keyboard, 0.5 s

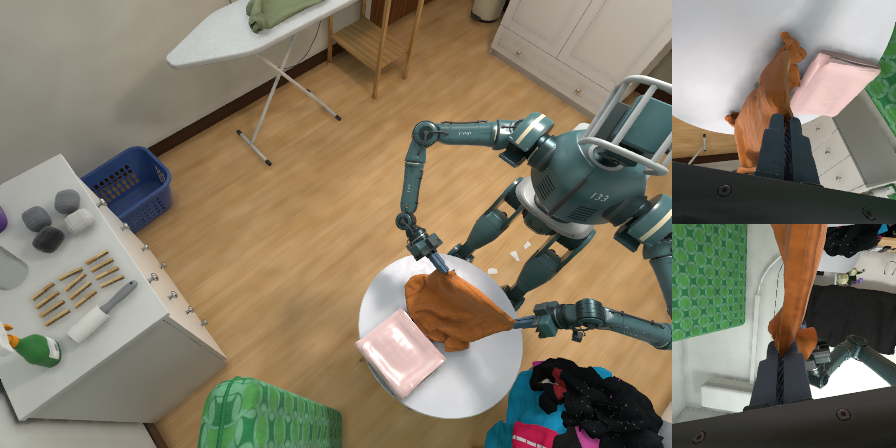R 389 1211 476, 57 13 -81, 75 34 58, 2. L 581 1175 288, -54 84 7, -62 -35 -70, 3. Base. Camera 2134, 2 88 47, 100 -2 0

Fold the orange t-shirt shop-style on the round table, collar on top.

R> d11 f17 w24 k1 q2 j5 x2 L> d13 f19 w26 k3 j3 z2
